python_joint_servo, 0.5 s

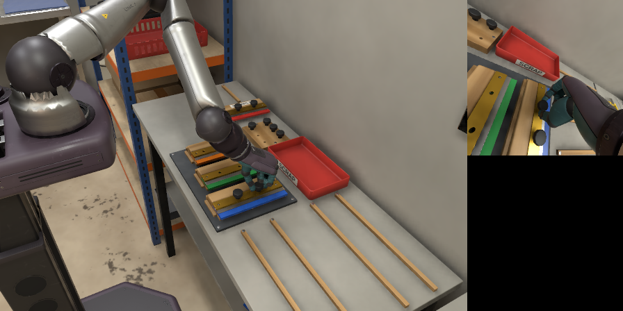R joints -31 79 -53 122 148 54 -104, 465 -117 901, 0 0 -100, 97 -26 0, 9, tips 11 29 124, 15 62 125, 7 44 65, -10 41 58, -22 40 53. Torso joints 839. Base. Camera 76 -731 1552, 36 71 -61, 89 -46 0
arm.servo_j([-0.543, 1.388, -0.927, 2.127, 2.580, 0.935, -1.824])
arm.gripper.move(0.009)
arm.move_thumb(0.011, 0.029, 0.124)
arm.move_index(0.015, 0.062, 0.125)
arm.move_middle(0.007, 0.044, 0.065)
arm.move_ring(-0.010, 0.041, 0.058)
arm.move_little(-0.022, 0.040, 0.053)
torso.move(0.839)
base.move(0.000, 0.000, 0.000)

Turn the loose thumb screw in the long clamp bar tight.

arm.servo_j([-0.592, 1.335, -0.875, 2.128, 2.656, 0.692, -1.660])
arm.gripper.move(0.000)
arm.move_thumb(0.022, 0.071, 0.102)
arm.move_index(0.025, 0.022, 0.101)
arm.move_middle(0.007, 0.045, 0.062)
arm.move_ring(-0.010, 0.042, 0.056)
arm.move_little(-0.021, 0.041, 0.051)
